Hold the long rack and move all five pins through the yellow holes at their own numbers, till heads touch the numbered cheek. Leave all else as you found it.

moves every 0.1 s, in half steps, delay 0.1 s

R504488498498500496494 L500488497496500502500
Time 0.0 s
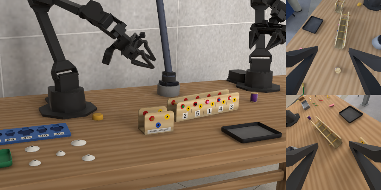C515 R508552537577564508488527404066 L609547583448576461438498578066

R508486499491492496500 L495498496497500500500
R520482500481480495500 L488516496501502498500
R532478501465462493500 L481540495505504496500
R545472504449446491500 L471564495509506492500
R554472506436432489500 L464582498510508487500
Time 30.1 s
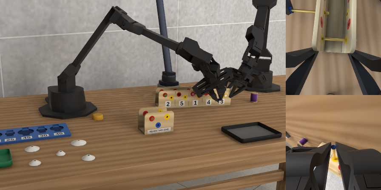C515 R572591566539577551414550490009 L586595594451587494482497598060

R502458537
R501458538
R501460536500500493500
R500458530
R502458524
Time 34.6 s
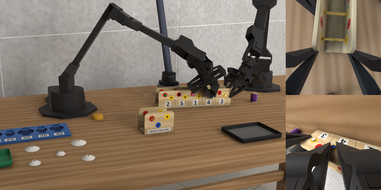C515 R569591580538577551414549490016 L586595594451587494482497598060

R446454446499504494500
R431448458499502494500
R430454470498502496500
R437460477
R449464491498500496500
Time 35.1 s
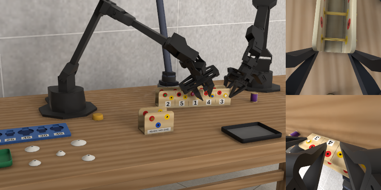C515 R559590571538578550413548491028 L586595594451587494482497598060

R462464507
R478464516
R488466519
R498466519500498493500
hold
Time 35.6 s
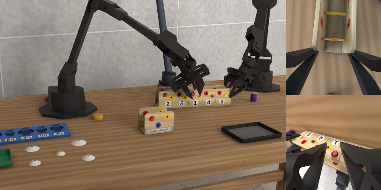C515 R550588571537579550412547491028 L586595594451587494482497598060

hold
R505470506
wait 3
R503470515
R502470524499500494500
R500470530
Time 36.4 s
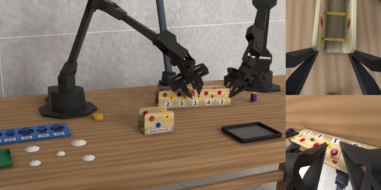C515 R550588573536578550412547490028 L586595594451587494482497598060

R500470533
R501470526
R501472518500500493472
hold
R503472510
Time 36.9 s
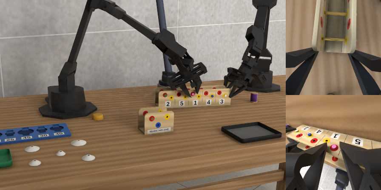C515 R549588577536579550412547491017 L586595594451587494483497598060

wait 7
R509474502499500494500
R513478492
R515480487
R516480482
R518480473
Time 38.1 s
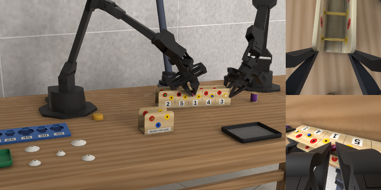C515 R549588577536579550412546490009 L586595594451587494483497598060

R517482468
R519482462
R519482459
R519482452
R520482445499502492500
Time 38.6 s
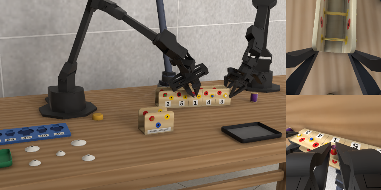C515 R550588571536579550412546491009 L586595594451587494483497598060

R522480434
R523480427
R524480425
R526480427
R534486435
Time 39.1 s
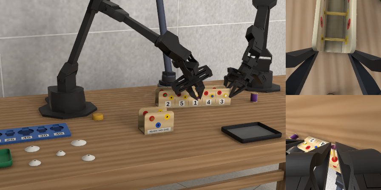C515 R552588560537578550412547491009 L586595594451587494483497598060

R543496447
R550506470499498494500
R553510493
R550506508
R539496517
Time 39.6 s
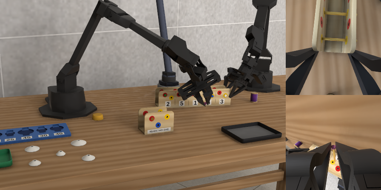C515 R558591553537578550412547491009 L586595594451587494483497598060

R525480524
R513466522
R508464516499500492500
R507462510499500492500
R506462505
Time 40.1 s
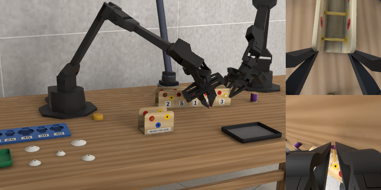C515 R561593556537578550412547491009 L586595594451587494483497598060

hold
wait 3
R504458508
R500454513
R498450516
R498450516
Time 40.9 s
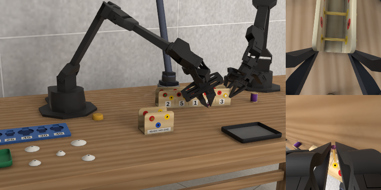C515 R560593556537578550412547491009 L586595594451587494483497598060

R499452514
R502456514
hold
hold
hold
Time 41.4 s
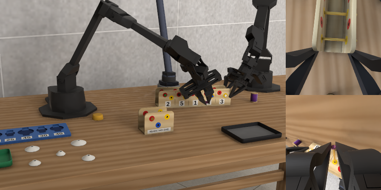C515 R559591558537578550412547490009 L586595594451587494483497598060

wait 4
R507462508
R507462510
R509462512
R509464514
hold
R509466512
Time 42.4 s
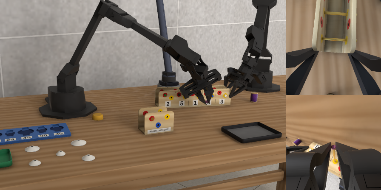C515 R559591559537578550412547490009 L586595594451587494483497598060

R507466510
R507466510500500493500
R506466512
R506466515
R505466516
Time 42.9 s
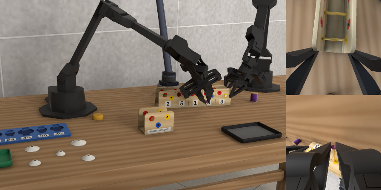C515 R559591560537578550413548490009 L586595594451587494483497598060

R503466522
R503464525
R506464525
R507464518
hold
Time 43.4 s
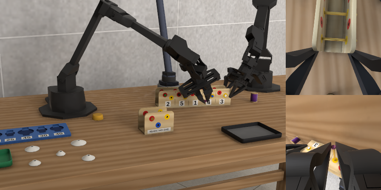C515 R558591562537578550412547490009 L586595594451587494483497598060

R507464508
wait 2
R506464515
R506464522
R503464532
R501464538
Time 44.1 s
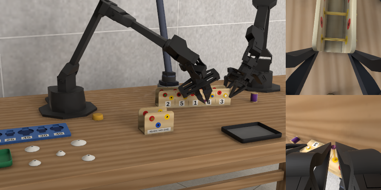C515 R558591563537578550412547491009 L586595594451587494483497598060

R500464540
R499464537
R500466533499502494500
R501466526
R504466518
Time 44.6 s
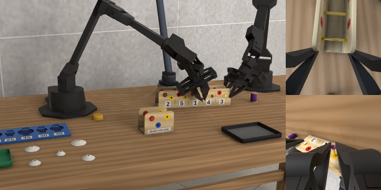C515 R557591570537578550412547491009 L586595594451587494483497598060

hold
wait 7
R506466509
R504468511
R505468514
R503468515
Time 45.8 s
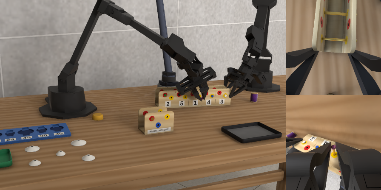C515 R557591571537579550412547491009 L586595594451587494483497598060

R503466515
R503466515
R503466515
R503466515
R503466515
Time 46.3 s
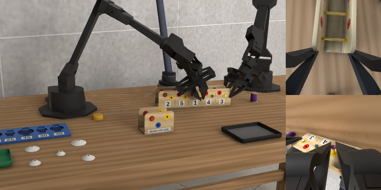C515 R556591572537579550412547491009 L586595594451587494483497598060

R503466515
R503466520
R502468524
R500468530
R499468534
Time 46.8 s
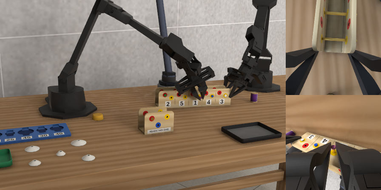C515 R556591574537579549412547491009 L586595594451587494483497598060

R501468531
R501470526
R502470524501500496500
R501468521
hold
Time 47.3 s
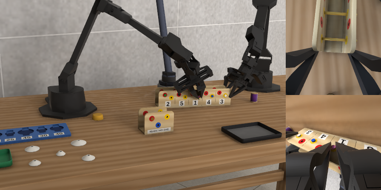C515 R555592578537579550412547491009 L586595594451587494483497598060

hold
R503468515500498493500
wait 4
R506470509500498493519
R507472500500500493500
R511474486
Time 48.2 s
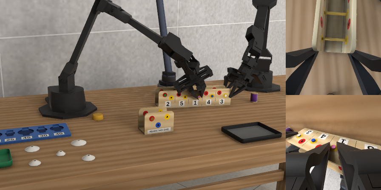C515 R555591578537579549412546492018 L586595594451587494483497598060

R510476470499500494500
R491472456
R468466446
R445464450498502496500
R430460460500500497500
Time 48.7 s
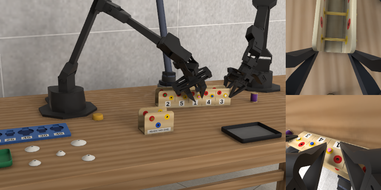C515 R551591571536579549411546491028 L586595594451587494483497598060

R429464468500498497500
R435468473498498499500
R448470488
R462470504498498496500
R478470516498498496500
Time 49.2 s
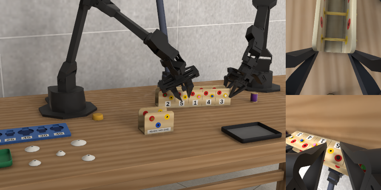C515 R539589568534580549410543490028 L586595594451587494483497598060

R488472519
R497474518
hold
hold
hold
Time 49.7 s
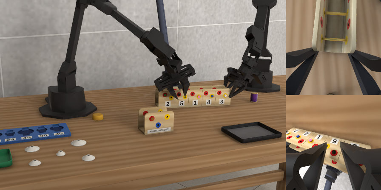C515 R536589570533581549410543489028 L586595594451587494483497598060

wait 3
R502476514
R500476523
R500476530501500496500
R499478532
R499478527
R501478521500500493472
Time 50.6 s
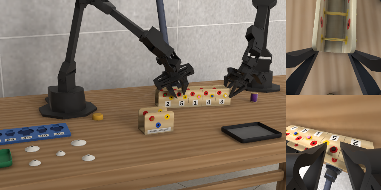C515 R535589573532581549410542489028 L586595594451587494483497598060

hold
hold
hold
hold
hold
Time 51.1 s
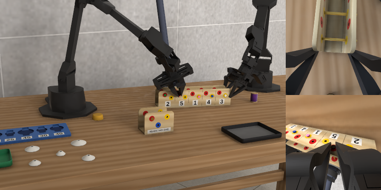C515 R535589574533581549410543490009 L586595594451587494483497598060

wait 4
R509480502499500494500
R513482492
R514484488
R516484482
R517484475
R519484469
R519484465
R520484460
